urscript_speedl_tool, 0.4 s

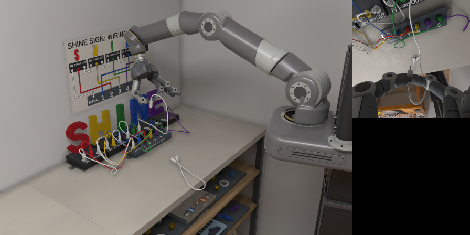R -110 580 1515, 23 91 -35, 86 -1 52, 4, tips 0 -17 160, 30 126 156, 0 10 161, -30 124 158. Base. Camera 804, 0 40 92, 100 1 0

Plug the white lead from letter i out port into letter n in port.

speedl(in_tool([0.129, 0.051, -0.017, 0.82, -0.24, 1.48]), a=5)
rq_move(255)
set_thumb([0.000, 0.000, 0.000])
set_index([0.000, 0.000, 0.000])
set_middle([0.000, 0.000, 0.000])
set_ring([0.000, 0.000, 0.000])
set_base([0.000, 0.000, 0.000])
